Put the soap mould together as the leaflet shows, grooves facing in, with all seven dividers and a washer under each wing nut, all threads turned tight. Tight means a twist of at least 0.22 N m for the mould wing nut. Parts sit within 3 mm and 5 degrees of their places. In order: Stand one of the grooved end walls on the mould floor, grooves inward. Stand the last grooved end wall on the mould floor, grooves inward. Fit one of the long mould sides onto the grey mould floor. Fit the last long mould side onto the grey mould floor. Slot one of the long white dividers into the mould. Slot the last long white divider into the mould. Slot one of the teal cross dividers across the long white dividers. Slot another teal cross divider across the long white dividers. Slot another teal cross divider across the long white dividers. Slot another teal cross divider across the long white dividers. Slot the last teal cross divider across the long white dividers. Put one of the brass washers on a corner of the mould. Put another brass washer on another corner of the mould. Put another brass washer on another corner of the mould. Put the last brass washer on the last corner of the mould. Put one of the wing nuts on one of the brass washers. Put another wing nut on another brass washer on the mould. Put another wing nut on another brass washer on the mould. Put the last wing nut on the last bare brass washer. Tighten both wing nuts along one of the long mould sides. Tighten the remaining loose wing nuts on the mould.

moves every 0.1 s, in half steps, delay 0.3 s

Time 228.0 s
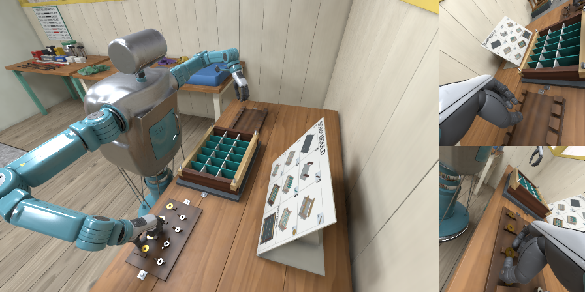C538 R436664334500600499570500571013t517527606i517567608m506543575e356596334 L524624502500600500446500584018t515470624i521437626m504437625e472592579

Rt501503500i501495500
Rt500504500i500495500
Rt500499500i500499499
Rt500502499i500497498m500500498
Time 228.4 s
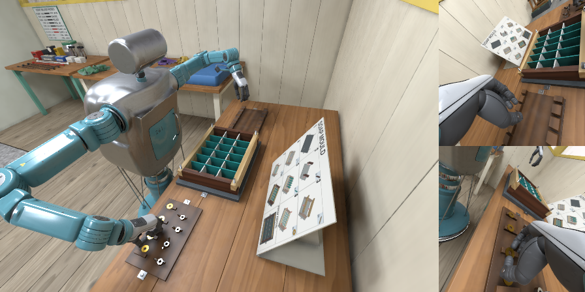C538 R436664334500600499570500571009t517529606i518561608m506543575e356596334 L524624502500600500446500584018t515470624i521437626m504437625e472592579

R499502498t501503498m500500497
Rm500500497
R500494500i500496498m500500497
R500482500i501495498m500500497
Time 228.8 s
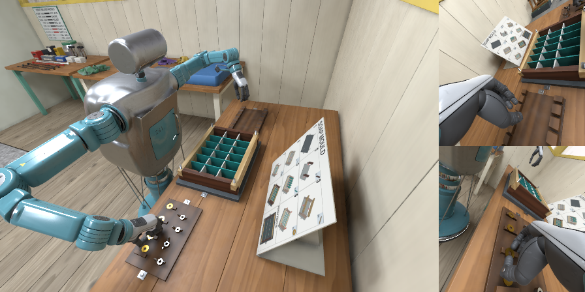C538 R436664334500600499570500571008t518530607i518562608m506543572e356596334 L524624502500600500446500584018t515470624i521437626m504437625e472592579

R500464500m500500497
R500448500m500500497e491508504
R501436502t499502498m500500497
R503428503m500500497
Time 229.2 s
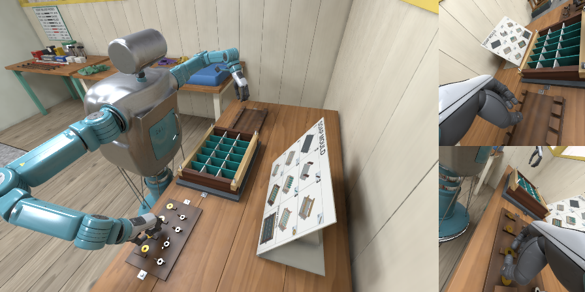C538 R436660334500600499570500571007t518530607i518562608m506543569e355596334 L524624502500600500446500584018t515470624i521437626m504437625e472592579

R514430514
R532434533500498500500m500501498
R552450558500496500500
R570474578500494500500
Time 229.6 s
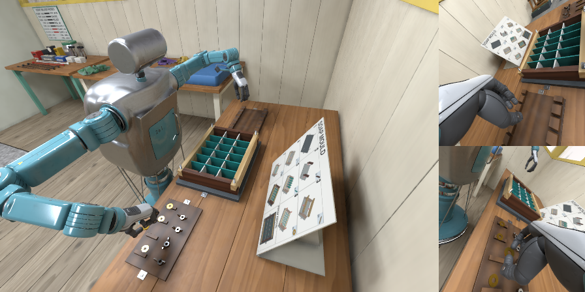C538 R437646335500600499570500571007t518530606i518562608m506543566e354597335 L524624502500600500446500584018t515470624i521437626m504437625e472592579

R581492591
R585500594502496499500
R585500596502494499500
R585500596502494499500
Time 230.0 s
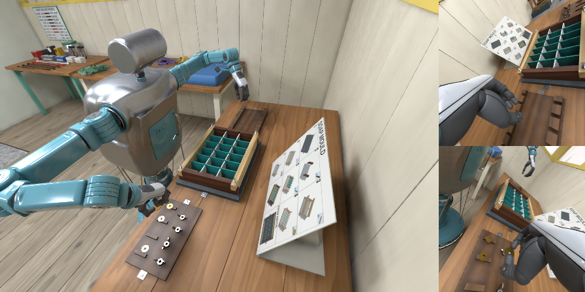C538 R450639350500600499568501574008t518530606i518562608m506544565e365594329 L524624502500600500446500584018t515470624i521437626m504437625e472592579

R585500596502496499500e620482483
R585502596501496497500
R586500594499496498500
R587500595501494497500
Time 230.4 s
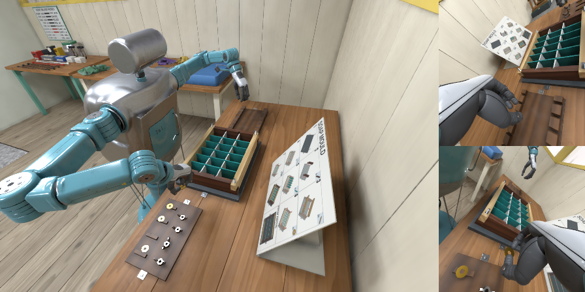C538 R467639370499600500565501576008t518530606i518562608m506544565e388591324 L524624502500600500446500584018t515470624i521437626m504437625e472592579

R585500596
R585502596502496499500e624482539
R587500595500496500500
R589500595499494498500
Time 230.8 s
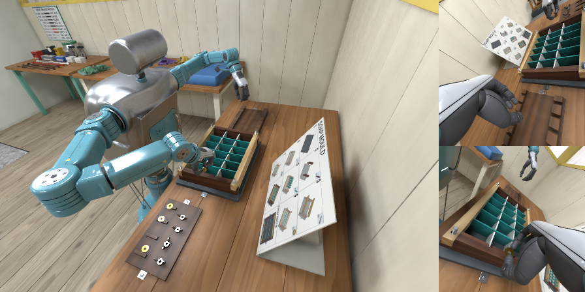C538 R485639389500600500562501578008t518530606i518562608m506544565e414588327 L524624502500600500446500584018t515470624i521437626m504437625e472593579

R586502594
R586502594501496497500e599496576
R586502594501496497500e594498586
R589500595499494498500e587504595
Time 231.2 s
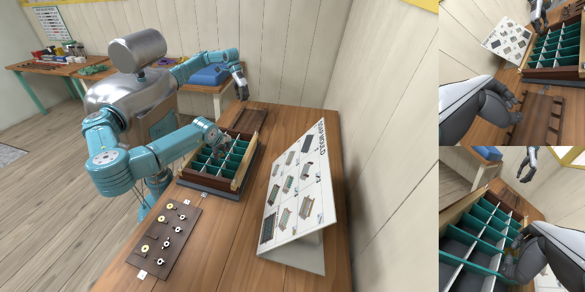C538 R502639409499600500559501580008t518530606i518562608m506544565e439586339 L524624502500600500446500584018t515470624i521437626m504437625e472592579

R589500595e579510603
R587500595501496497500e572514612
R583502591501496497500e560518614
R581502585500496496500e549518620
